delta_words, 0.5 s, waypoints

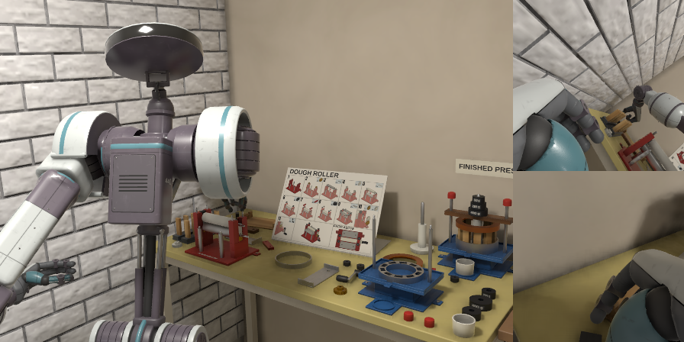R -124 633 2195, 5 94 34, 99 -1 -10, 15, tips 28 32 153, 29 84 155, 8 50 80. L -614 593 1446, 96 4 28, 28 3 -96, 60, tips 21 -18 153, 30 -98 155, 6 -98 154. Base. Camera 675, -1 20 98, 100 5 0

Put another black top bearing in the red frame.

R down 16 tipaway 0 open 1t500499501i500500500m500500500 L up 1 away 1 tipaway 0 close 1t500500500i500500500m500500500 B500500500
